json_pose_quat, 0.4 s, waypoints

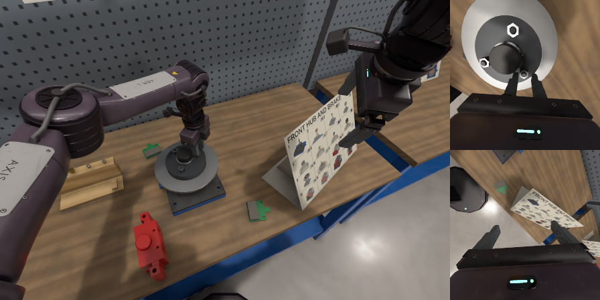R 444 -236 454, 29 0 -96, 94 -19 28, 110. L 612 92 150, 0 -1 -100, 91 -41 1, 27. Base. Head 0 50. Camera 133 -2 724, 64 0 -77, 0 -100 0
{"right": {"position": [0.444, -0.236, 0.454], "rotation": [0.093, 0.764, 0.628, 0.113], "gripper": 0.110}, "left": {"position": [0.612, 0.092, 0.150], "rotation": [0.003, 0.840, 0.543, 0.000], "gripper": 0.027}, "base": [0.000, 0.000, 0.000], "head": [-0.001, 0.878]}

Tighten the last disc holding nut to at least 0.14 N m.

{"right": {"position": [0.444, -0.236, 0.453]}, "left": {"position": [0.611, 0.095, 0.146], "rotation": [0.001, 0.523, 0.852, 0.000]}}
